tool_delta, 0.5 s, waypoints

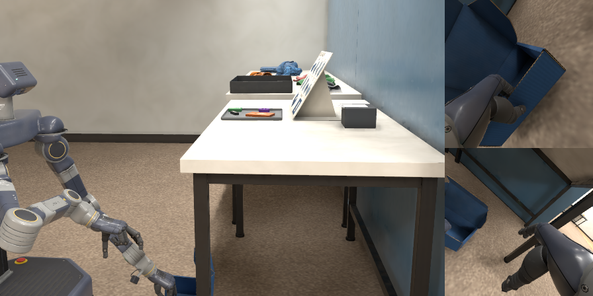R -334 658 1486, 24 97 2, 97 -25 9, 96, tips 15 -13 123, 24 106 124, 6 106 126, -10 40 66, -21 39 60. L -237 1000 1761, 2 98 20, -99 0 12, 0, tips 16 -40 124, 21 -53 126, 4 -51 124, -12 -48 121, -27 -49 109. Base. Camera 1090, 0 21 98, 100 1 0

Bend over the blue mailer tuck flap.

R500500500500500500500t500500500i500500500r500500500l500500500 L494528469501500501501t504465480i498526487m500506496r502507497l500501500 B500500500
